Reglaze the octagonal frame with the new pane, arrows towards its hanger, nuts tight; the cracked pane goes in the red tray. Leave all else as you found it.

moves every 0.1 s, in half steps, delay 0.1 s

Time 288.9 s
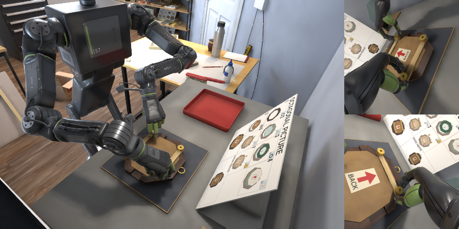C540 R492646348499600500600501497027t516526624i524568626m507568625r490541561l478540555e400610370 L483645397502600500474500596027t515474624i524433625m506432625r490458557l478459552e519602482

R500498502500588500500r500500502l501499503 L502498502500594502500r500501506l501501504
R500498504500578500500r500500502l501499503 L502496502500582502500
R500498502500572500500 L500498502500578502500i500499501r500500502l500500502
R500498504500570500500r500500502 L500498500498578502500r500500502
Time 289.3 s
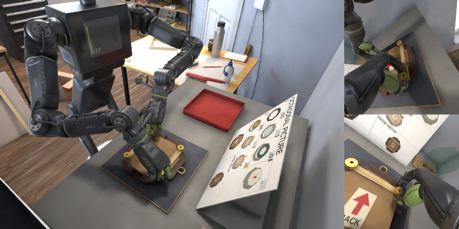C540 R492646348500600500579500439028t515525624i524568626m507568625r490541564l479539559e399616375 L483645397502600501540499592027t515475624i524432625m506432625r490459563l479461556e525591487

R500498504500572502500 L500498502500578502500r500500502l500500502
R500500504500574502500 L500498502500580500500l500500502
R502502504500582502500 L500500502500590500500
R500504502500586502500e575488532 L498502502500594500500
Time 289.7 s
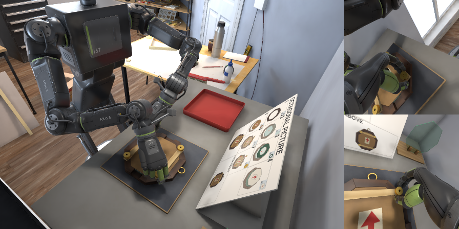C540 R492646348500600500536500407028t515525624i524568626m507568625r490541566l479539559e408619381 L484645397501600501585499553028t515475624i524431626m506432625r490459566l478461559e523590481

R500500504500558502500 L496500502500564502500
R498498504500524502500
R498498504
hold
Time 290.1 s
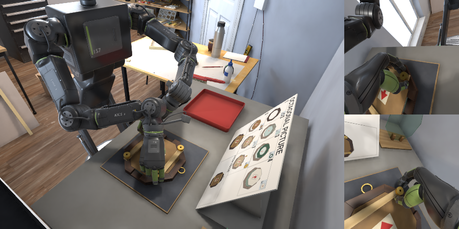C540 R492647348500600500502500400028t515525624i524568626m507568625r490541566l479539559e418618385 L483645397500600501598500519028t515475624i524431626m506432625r490459566l478461559e517591471

hold
hold
Rt500505500i500495500m500495500 Lt500496501i500506500m500505500
hold
Ri500494500m500495500 Lt500495500i500507500m500505500
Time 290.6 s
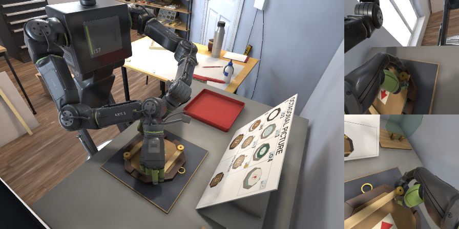C540 R492647348499600500503500400026t515526624i524567626m507567625r490541566l479539559e418618385 L483645397500600501598500519026t515474624i524433626m506433625r490459566l478461559e517591472

Rt500499500i500494500m500495500 L500498502498502500500t500494500i500507500m500505500
Rt500500499i500499500m499500500 L500498502t500496499i500503499m500502499
Rt501507499i499497499m500498499r500500499 L500498502500500500500t501489497i499505498m500504498r500500499l501500499
Rt501514496i499494497m500496497r500500497l500500498 Lt502483494i498508496m499507496r500500497l501500497
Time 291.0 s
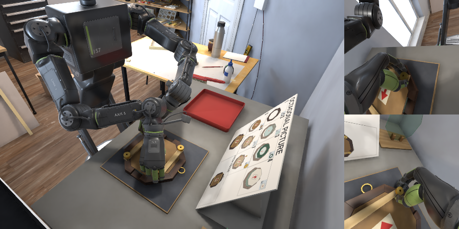C540 R492647348499600500503500400020t515528624i524563626m506563625r490541566l479539559e418618385 L483645397500600500598500518019t515471625i525438626m506437626r490459566l478461559e517591472

Rt501513497m500495498l501500497 Lt502481494i498509497m499508497
R498498502500488500500i499493498m500495498r500500497 L498498502500486500500i498510497m499509497r500500497l501500497
R498498502500462500500m500494498r500500497l501501498 L498500502500460498500r500500497l500500498
R498500504500440500500t501512497l501501498 L498500504500436498500l500500498e531498550
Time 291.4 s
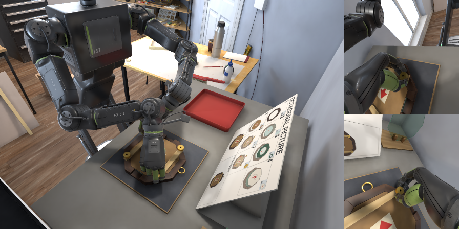C540 R492647348499600500510500400017t515530624i524562625m506562625r490540562l479539556e417618385 L483646397500600501597500526016t515469624i524438626m506437625r490460562l479461556e518591472

R498500504500428500500i499493498r500500497l500500498 L498500504500422500500r500500497l500500498
R498500502502426500500t501514496i499492497m499494498l500500498 L500500504498420500500
R498500502502426500500t501515495i498491497m499493497r500501497l500500498e449488466 L500500504498420500500t502482494r500499497l500499498
R498500504500428500500i498491497m500492497l500501498 L500500502500420502500e511502529
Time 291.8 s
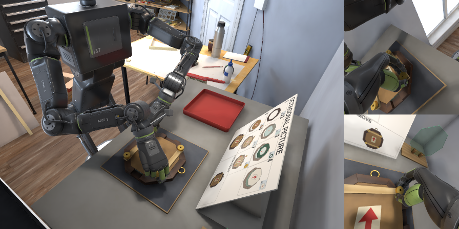C540 R492647348499600500558501418016t516531624i524562625m506562625r490540559l479540554e406619380 L483646397502600500568499573016t514469624i524439626m505437625r490460559l479461554e524590483

R498498502500428500500r500501498l500501498 L500500504500422502500
R498498502502426500500r500501498 L500502504500420500500m500509496r499499498l500499499
R498500502502422498500 L500502504500414500500
R500500504502416498500 L500500504500408500500
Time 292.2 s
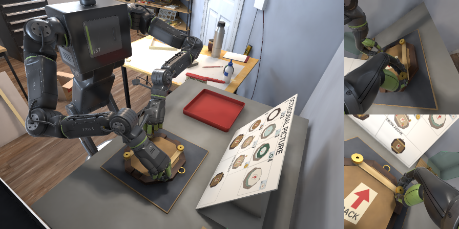C540 R492647348498600500592502460016t516531624i524562625m506562625r490542557l478541552e398615373 L483646397501600500516500599016t514469624i524439626m506437625r490458557l478459552e525591487

R500498504502410500500 L502500502502402500500
R500498504502404500500 L502500502502394500500
R500500504500402500500 L502500502500392498500
R500498504500406500500 L502500502500396498500e437532431
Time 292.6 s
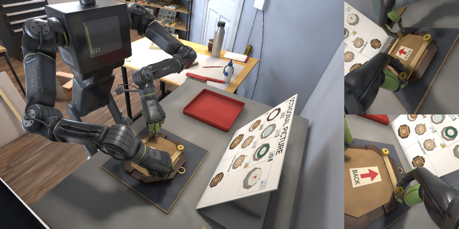C540 R492647348498600501597501526016t516531624i524562625m506562625r490542556l478541551e401608369 L483645397500600500446500584016t514469624i524439626m506437625r490458556l478459552e518601481

R500498504500412500500 L502498502500402500500
R500498504500430500500 L502498502502422500500
R500498504500450500500 L500498504502444498500
R500498504500474500500 L500498504502472498500
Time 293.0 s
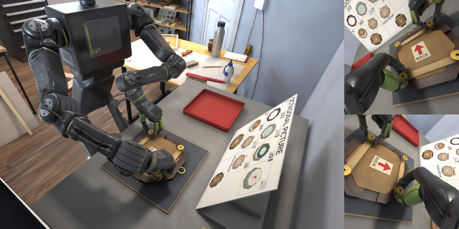C540 R492647348498600501570501571016t516531624i524562625m506562625r490542556l478541551e417597370 L483645397500600499408501540016t514470624i524440625m506437625r490458556l478459552e505607469

Rt499516495m500494497r499501499l500501499
R497498506498498500500
hold
hold
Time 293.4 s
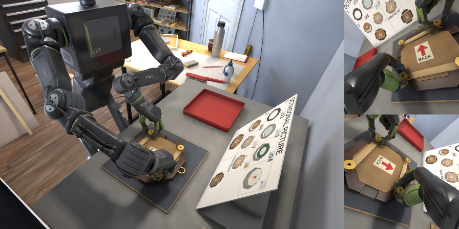C540 R492647348499600500561501579016t515531624i524561625m506562624r490543556l478542551e422594371 L483645397501600499404501528016t514469624i524439625m506437625r490458556l478459552e502608467

R500498504
Rt501514496i499493498m500494498 Lt503484495i498508497m500508497r500499500l500499499
Rt500506498i499497499m500497499 L500498502t501493498i499504499m500503499
R500496504500502500500t500499500i500501500m500501500 L500496500t500501500i500499500m500499500r500501500l500500501
R500496504500508500500t500497500i500503500m500503500 L500496500500506500500t500502500i500498500m500497500r500501500l500501501
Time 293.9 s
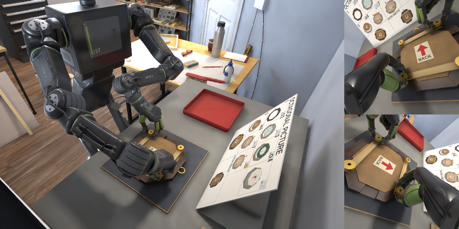C540 R492647348499600500561501579017t515530624i524562625m506562624r489543556l478542551e422594371 L483645397501600500404501528017t514470624i524439626m506437625r490457556l478458551e502608466

R498498502500516500500t500497500i500504500m500504500 L500498502500516500500t500504500i500495500m500496500
R498496502500538500500 L500496502500540500500t501504500i500493500m500495500r500501502l501501502e536484524
R498494502498566500500i500503500 L500494502500570500500t501504500i500495500m500497500r500501506l501501504
R498494502498584500500t500499500m500502500r500499502l500499501e413546487 L500494504500590500500t501501500
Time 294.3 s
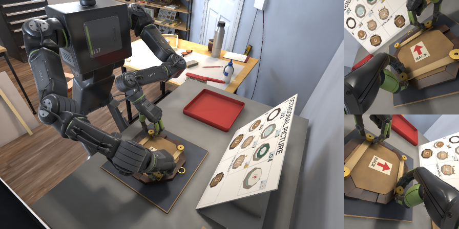C540 R492647348498600500576501565024t515527624i524566625m506566624r489543556l478542551e416598370 L483645396501600500412501548027t514475624i524433626m506432625r490459558l478459553e505606468

R500496504500592500500i500502500r500498506l501498505 L499496506500600500500l500500503
R499496506500594498500r500499504l501498504e441542506 L501498506500604500500r500500502l500500503e563462567
R499498506500598498500m500501501r500499507l501498506 L501500506500608502500r500500502l500500502
R500496502500598498500t500499501 L500498504500606502500r500500502e547444545
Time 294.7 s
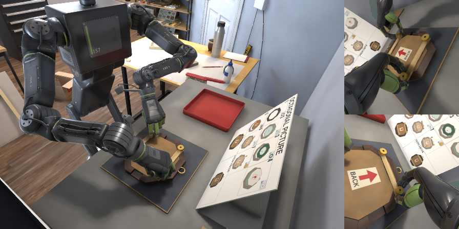C540 R492647348498600500600502503027t515526624i524568625m506568624r490541560l478540555e400607369 L483645397502600501467500595028t515475624i524432626m506432625r490460563l478460557e519600481

R502496502500588500500r500499505l500500504 L500496502498596502500r500500502l501500501
R502498502500576500500l500500502 L502496502498584502500r500500502
R502498504500572500500 L502496502500578502500
R498498504500570502500 L502496500500574502500l500501501
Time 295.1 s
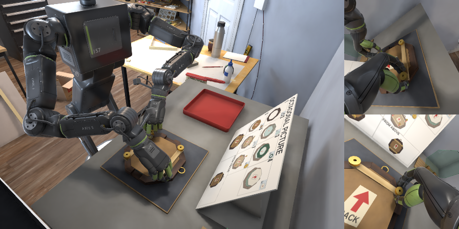C540 R492646348499600500583501444028t515525625i524568625m506568625r490540566l478539559e398613372 L483645397502600500534499594028t515475624i524432626m506432625r490460565l479460559e526589487

R500498502500570502500 L500496500500574502500
R500498502500568502500 L498498502500576502500
R500500502500574502500 L498500502500582500500
R500502502500586502500 L500502502500592500500
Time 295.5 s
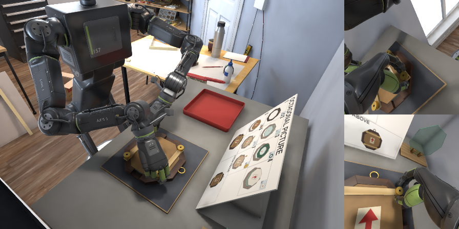C540 R492646348499600501545501410028t515525625i524568625m506568625r490540566l478539559e406617377 L483645397501600501579499561028t515475624i524432626m506432625r490460566l478461559e524588482

R500502504500576502500 L498502502500584502500
R500500504498544502500 L498500502498548502500
L498498502498516500500
hold
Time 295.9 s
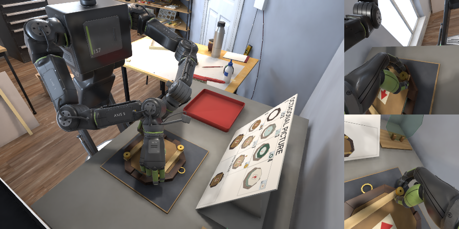C540 R492647348499600500503500400028t515525625i524568625m506568625r490540566l478539559e417617384 L483646397500600500598500519028t515475624i524432626m506432625r490460566l478461559e517590472

hold
hold
Rt500505500i500497500m500496500 Lt500496500i500504500m500503500
Rt500507500i500495500m500495500 Lt500495500i500505500m500505500
Rm500495500 Lt500495500i500506500
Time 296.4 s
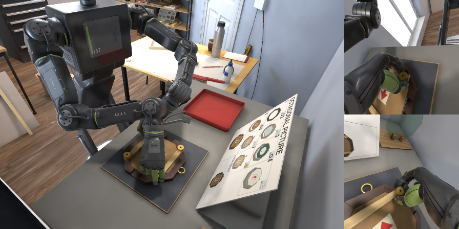C540 R492647348499600500503500400026t515526625i524568625m506568625r490540566l478539559e418616384 L483646397500600500598500518027t515474624i524433626m506432625r490460566l478461559e517590471

Rt500501499i500495500m500495500 Lt500495500i500506500m500505500
R498498502i500495500m500494500 Lt500501500i500501500m500505500
Rt501505499i499499500m500499499 Lt500501500m500505500
Rt501513497i499498499m500497498r500501499l501500499 Lt501493498i499505498m500501499
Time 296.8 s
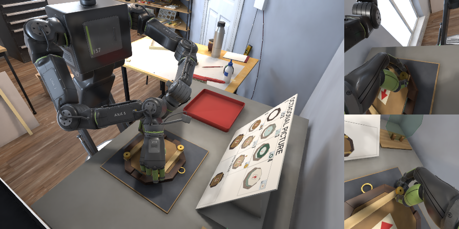C540 R492647348499600500503500400019t514528625i524562626m506562626r490540566l478539559e418616384 L483646397500600500598500519019t515471625i524437626m506438626r490460566l478461559e517590471

Rt502519495i498495498m500495497r500500497l501500497 Lt501487497i499508498m500504498r500500497l501500498
R500498502500498500500t502520494i499492497m499492497 L500498504500498500500t501486496i499509498m500505497
R498498502500478500500r500500497 L500498504500476500500r500500497l501500497
R498498502500452500500r500500497l501501497 L498500504500448498500t502488497r500500497
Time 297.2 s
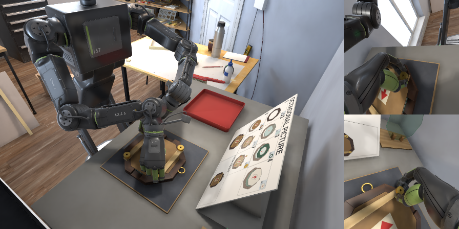C540 R492647348499600500504500400017t514531624i524563625m506562625r490540564l479539557e418617384 L483646397500600500598500519017t514470624i524438626m506438625r490460564l479461558e517590472

R496498502500436500500 L498500504500430498500t503487496l501500498
R498498502502428500500i498493498r500500497 L500498504500420500500t504485496i498509497m500507497r500500497l500500498
R498498502502424500500t500517495r500501497l500500498e445490466 L500500504500418502500t504483495l500500498
R498498502500424498500 L500500504500420500500i498510497m500508497r500499497l500500498
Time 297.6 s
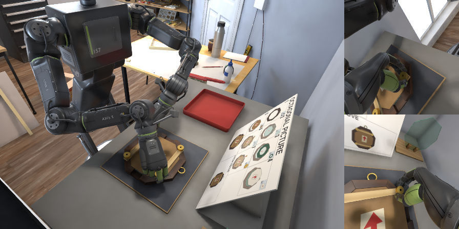C540 R492647348498600500544501410015t516532624i524562625m505562625r490540561l479540554e408618379 L483646397501600500579499561016t513469624i524438626m506438625r490460561l479461555e523590481

R498498502500426498500 L499498506500422500500r500499497l500499498e509504525
R500498502500428498500t499517494i499491497r500501498l500501498 L497500506500422500500l500499498
R500498502500424500500 L497500506500416500500
R500498502500420500500 L498500504500412500500t505483495i498511496r500499499l500499499
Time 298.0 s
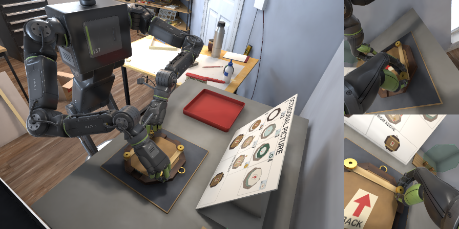C540 R492647348499600500584501446015t516532624i524563625m505562625r490541558l479540552e398614373 L483646397501600501532499595016t513469624i524438626m506438625r490459557l479460553e526590487

R500498502502414498500t499517495i498492498r500501499l500501499 L498500504498406500500
R500498502502410498500e520462480 L498500504498402498500
R500498502500406500500 L498500502500398498500r499499499l500499499
R500498502500406500500 L498498502500396500500
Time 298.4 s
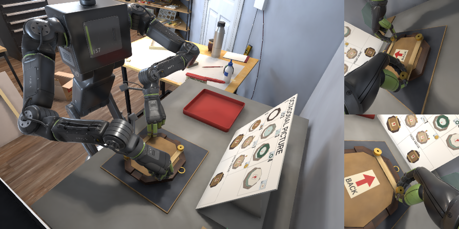C540 R492647348498600501600501506015t515532624i524562625m505562625r490542556l478541551e398608368 L483646397501600500465501594016t514469624i524438626m507438625r490458557l478459552e520599483

R500498502500408498500 L498498502500398500500e435530431
R500498504500416498500 L498498500500410498500
R502498504500434500500 L498496500500428498500
R502498504500456502500 L498496502500452500500
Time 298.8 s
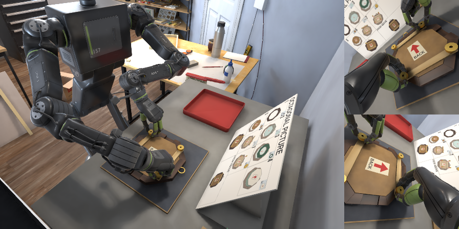C540 R492647348499600500575500566015t515532625i524562625m505562625r490542556l478542551e413599368 L483645397501600500412501548016t514470624i524439626m506439625r490458556l478458551e508606470

R499498506 L500496502500478500500
Lt505485495i498509497m499505497r500499500
R497498506500498500500t498517494r500501499 Lt504486496i498508497m499504498
Lt504484495i498509497
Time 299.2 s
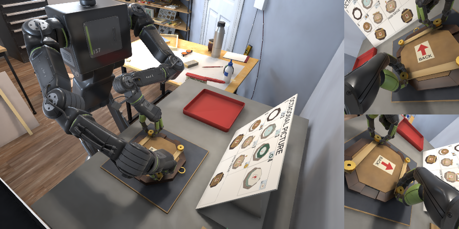C540 R492647348499600500561501579015t515532625i524562625m505562625r490542556l478542551e421593370 L483645397500600500404500528016t515470624i524438626m506439625r490458556l478458551e503607466

R499498506 Lt503487497i498508498m500503499
hold
Rt500509498i499496499m501496498 Lt502493499i499504499m500502500
Rt501500500i500501500m500500501 L500496500500498500500t500500499i500500499m500501500
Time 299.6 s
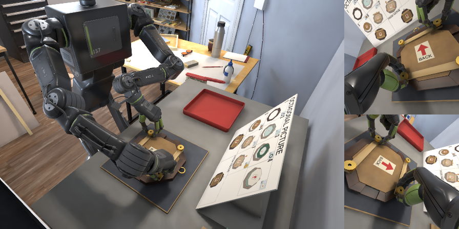C540 R492647348499600501561500579015t513531624i524562625m505562625r490543556l478542550e422593370 L483645397501600500404501528016t515470625i524438626m506439625r490457556l478458551e503607466

R500496504500504500500t500498500i500503500m500502500 L500496498500502500500t500502500i500498500m500498500
R500496502500512500500t500497500i500505500m499504500 L498498498500512500500t500504500i500496500m500496500
R500498500498532500500t500495499i500506500m500506499r500499502l500499501 L498496502500536500500t501504500i500494500m500494500r500501502l500501501
R500494500498560500500t501495500i500504500r500497503l500499503 L498496504500564500500m500494500r500500504l501503503e550478538
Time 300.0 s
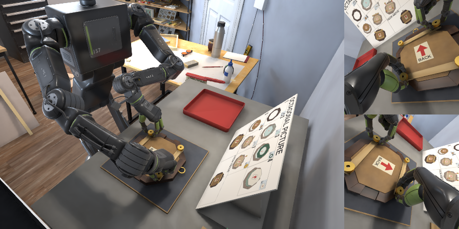C540 R492647348499600501562500578020t513529625i524564625m505564626r490543556l478542550e420594370 L483645397501600500404501529021t514473625i524437626m506438625r490457556l478458551e503607466

R498494504500578500500t502497500m501502500r500498506l501497504 L500494504500582500500t500501500i500498500m500497500r500501504l500501504
R497494506500586500500t501500500r500499504l501499506 L500496504500594500500t500499500r500502507l501501503
R500496504500594500500t501501500l501499503 L499498506500602500500l500499504e563464565
R500496504500596500500r500500502l500500502e453534507 L501498506500606500500r500501504l501501504
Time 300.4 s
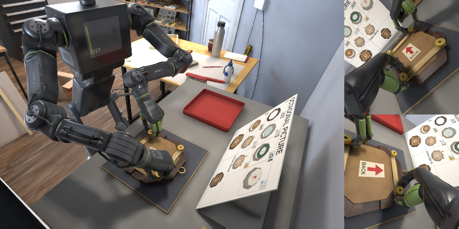C540 R492647348498600500594502535029t515524625i524568625m506569625r490540561l479539555e404604367 L483645396501600500436500577029t515476625i524432626m506432625r490459561l478460555e514602476

R500498504500596500500r500500502l500500502 L502498504500606502500r500500502l501501504
R502496502500592498500 L502498502500600502500m501500500e537444532
R502498502500580498500r500500502 L502498502498586502500r500500501
R500498502500572500500r500500502l500500502 L502496502498578502500
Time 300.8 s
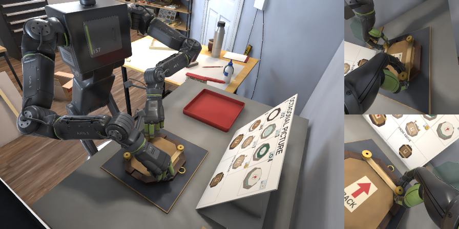C540 R492646348499600500594501467028t515525625i524568625m506568625r490541563l478539558e396610370 L483645397502600501508499600028t515475625i524432626m506432625r490460566l479461559e525592486

R500498504500570502500r500500502 L500498502500576502500
R500498504500570502500r500500502 L500496500500574502500
R500500504500570502500 L500498500500574502500
R500500502500574502500 L500498502500578500500
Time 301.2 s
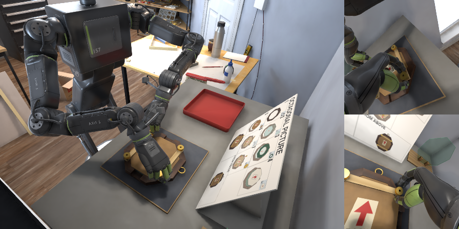C540 R492646348500600501565501424028t515525625i524568625m506568625r490540565l478539560e402614374 L483645397501600500560499580028t515475625i524432626m507432625r490460566l479461559e526586484

R500500502500582502500 L498500502500590500500
R500502504500584502500 L498502502500592500500
R498502504500554502500 L498500504500562502500
R498500504500520502500 L498498504
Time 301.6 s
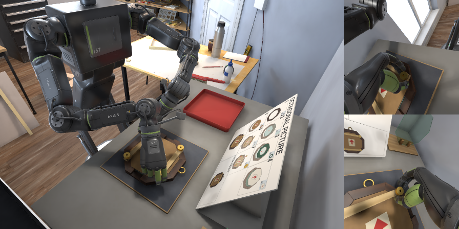C540 R493647348500600501513501401028t515525625i524568625m506568625r490540566l478539560e415616381 L483645397501600500595499530028t515475625i524432626m507432625r490460566l479461559e519589474

hold
hold
R500498502500500502500
hold
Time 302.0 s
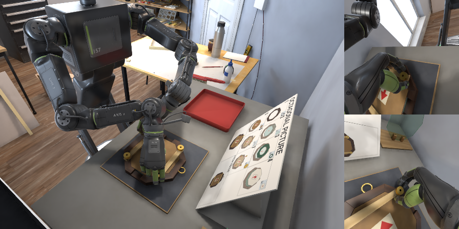C540 R492647348500600500504500400028t515525625i524568625m506568625r490540566l478539560e417615383 L483645397500600500598500520028t515475625i524432626m507432625r490460566l479461559e517589471

Rt500506500i500495500m500495500 Lt500494500i500506500m500505500
hold
Ri500495500m500495500 Lt500494500i500506500m500505500
Rt500500499i500495500m500495500 Lt500495500i500501500m499500500
